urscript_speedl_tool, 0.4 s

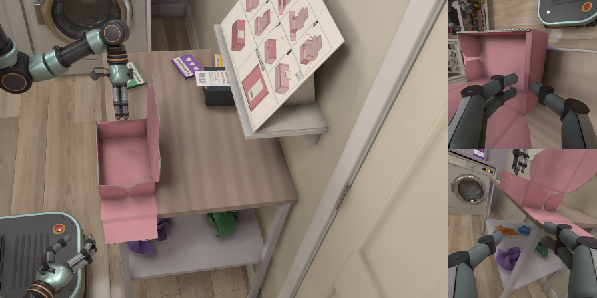R -265 1168 640, 34 11 94, 89 -37 -28, 56, tips 0 -37 145, 12 37 147, -12 37 146. L -197 1072 1018, 10 83 -54, -15 55 82, 17, tips 0 20 145, 12 -14 146, -12 -15 146. Base. Camera 1967, 8 76 64, 99 -10 0

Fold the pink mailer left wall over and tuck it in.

speedl(in_tool([-0.103, 0.028, 0.063, -0.05, 0.01, -0.06]), a=5) # right
rq_move(133) # right
set_thumb([0.000, 0.000, 0.000]) # right
set_index([0.000, 0.000, 0.000]) # right
set_middle([0.000, 0.000, 0.000]) # right
speedl(in_tool([0.000, 0.023, 0.037, -0.12, -0.01, 0.01]), a=5) # left
rq_move(229) # left
set_thumb([0.000, 0.000, 0.000]) # left
set_index([0.000, 0.012, 0.001]) # left
set_middle([0.000, 0.012, 0.000]) # left
set_base([0.000, 0.000, 0.000])
